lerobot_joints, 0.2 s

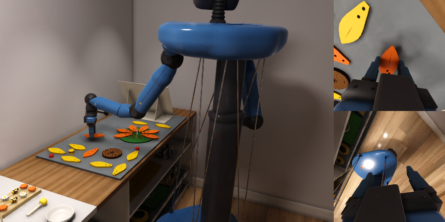R joints 0 -32 128 0 -96 0, 240 -215 768, 0 0 -100, 0 -100 0, 94. L joints 42 26 74 0 -99 30, 461 562 806, 1 1 -100, 95 -31 0, 51. Torso joints 657. Base. Camera -1228 828 1527, 86 -39 -32, -40 -91 4
{"right_j1.pos": -0.3, "right_j2.pos": -31.9, "right_j3.pos": 128.2, "right_j4.pos": -0.1, "right_j5.pos": -96.3, "right_j6.pos": 0.3, "right_grip.pos": 100, "left_j1.pos": 42.2, "left_j2.pos": 26.2, "left_j3.pos": 73.5, "left_j4.pos": -0.2, "left_j5.pos": -99.1, "left_j6.pos": 29.7, "left_grip.pos": 54, "t1.pos": 657.4, "forward.pos": 0.0, "left.pos": 0.0, "turn_left.pos": 0.0}

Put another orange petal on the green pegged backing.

{"right_j1.pos": -0.3, "right_j2.pos": -31.9, "right_j3.pos": 128.2, "right_j4.pos": 0.0, "right_j5.pos": -96.2, "right_j6.pos": 0.2, "right_grip.pos": 100, "left_j1.pos": 39.5, "left_j2.pos": 18.0, "left_j3.pos": 86.4, "left_j4.pos": -0.1, "left_j5.pos": -104.4, "left_j6.pos": 47.7, "left_grip.pos": 44, "t1.pos": 657.4, "forward.pos": -0.1, "left.pos": 0.0, "turn_left.pos": 0.0}
